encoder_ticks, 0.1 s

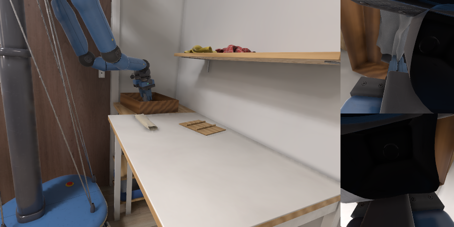R joints -32 30 57 -8 -74 -57, 587 67 84, 26 1 -97, 97 0 26, 4. L joints -4 17 78 -1 -79 -85, 597 181 84, 27 0 -96, -96 0 -27, 7. Torso joints 734. Base. Camera -70 -1105 336, 57 79 -25, 82 -56 8
1684,2392,2694,1959,1206,1402,4,1998,2237,2935,2033,1148,1075,7,734,0,0,2048

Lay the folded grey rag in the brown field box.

1680,2383,2692,1964,1206,1405,0,1997,2226,2934,2034,1149,1076,7,734,0,0,2048
